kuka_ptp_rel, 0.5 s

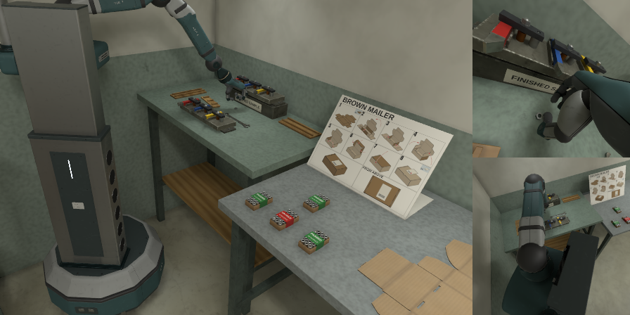R joints 68 72 76 -7 13, 340 -618 891, 14 1 -99, 21 -98 2, 13, tips 17 27 107, 18 66 108, 6 43 74. Torso joints 820. Base. Camera -1338 -636 1536, 87 0 -50, 3 -100 4

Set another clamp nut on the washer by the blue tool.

PTP_REL {A1 0.00, A2 2.79, A3 -2.21, A4 -0.57, A5 0.00}
GRIP(12.7)
